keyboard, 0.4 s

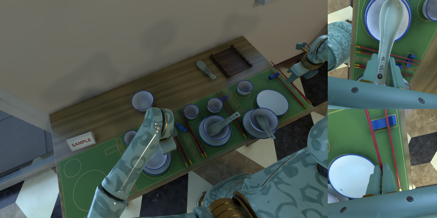R 531 696 468, -3 100 5, 92 1 40, 5. L -48 619 165, 2 100 0, -40 0 92, 20. Base. Camera 784, -8 89 44, 100 9 0

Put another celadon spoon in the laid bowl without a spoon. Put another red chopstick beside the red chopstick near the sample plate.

R> x5 L> x20 B -5 -12 0.1
